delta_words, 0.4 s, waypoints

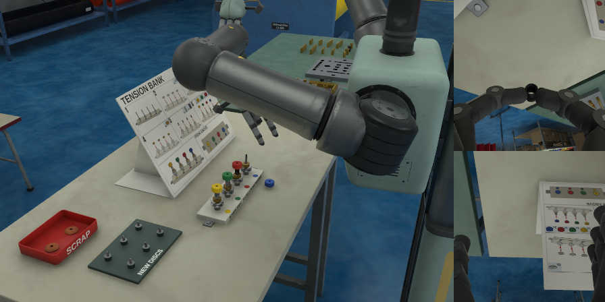R 18 397 1494, 0 100 0, -30 0 -95, 126, tips 0 -75 145, 23 74 147, 0 74 147, -23 74 147. L 69 564 1283, 26 88 40, -46 -25 85, 7, tips 0 15 129, 23 -91 138, 0 -10 131, -23 -90 138. Base. Camera 701, 0 46 89, 100 1 0

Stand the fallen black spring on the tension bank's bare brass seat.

R right 0 tipaway 0 L up 17 near 14 tipaway 10 cw 19 tipleft 14 close 7t500498499i500505503m500506497r500504503 B500500500
